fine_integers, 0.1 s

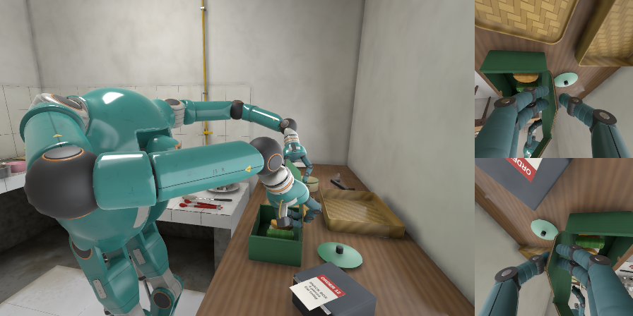R 595 -89 164, 33 55 -77, -94 13 -31, 5, tips 0 -10 143, 12 11 145, -12 11 145. L 576 215 169, 27 -59 -76, 96 19 19, 15, tips 0 16 144, 12 -16 146, -12 -15 146. Base. Camera 596 -640 436, -28 93 -22, 96 29 0
59506,-8902,16408,-17075,17665,2376,471,0,-1037,14277,1152,1140,14474,-1151,1146,14475,57551,21466,16899,16342,18589,-3704,1499,0,1649,14438,1152,-1576,14585,-1151,-1544,14584,0,0,0

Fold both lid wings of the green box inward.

59484,-8927,16418,-17075,17667,2366,1753,0,-1837,14577,1151,1656,14634,-1152,1657,14634,57592,21375,16699,16332,18586,-3687,1677,0,1806,14540,1151,-1647,14688,-1152,-1615,14687,-19,15,-2
